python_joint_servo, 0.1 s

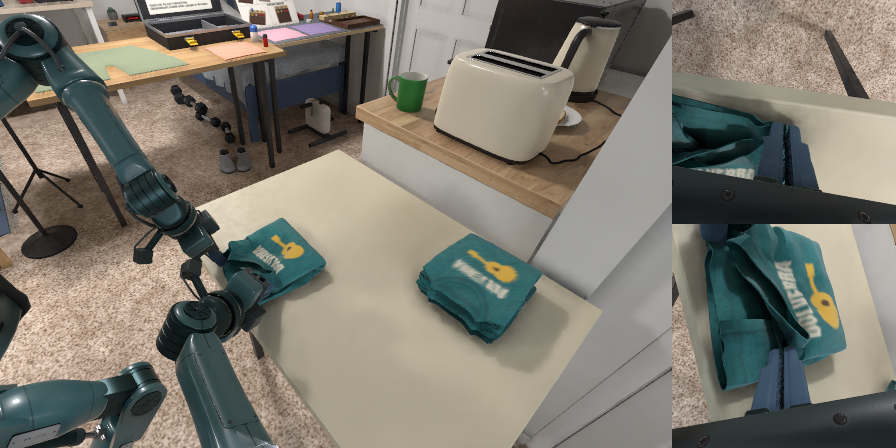R joints 71 49 -95 131 -164 60 5, 457 -75 29, 73 38 -57, 64 -6 77, 3. L joints 116 19 -126 117 -102 55 -86, 430 59 19, 34 -4 -94, 11 99 0, 4. Torso joints 261. Base. Camera 287 -451 553, 50 55 -67, 75 -66 3
right.servo_j([1.248, 0.847, -1.651, 2.293, -2.860, 1.049, 0.081])
right.gripper.move(0.003)
left.servo_j([2.031, 0.339, -2.201, 2.050, -1.778, 0.961, -1.507])
left.gripper.move(0.004)
torso.move(0.261)
base.move(0.000, 0.000, 0.000)

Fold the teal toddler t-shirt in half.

right.servo_j([1.247, 0.847, -1.651, 2.293, -2.862, 1.049, 0.082])
right.gripper.move(0.002)
left.servo_j([2.033, 0.350, -2.205, 2.056, -1.781, 0.960, -1.512])
left.gripper.move(0.006)
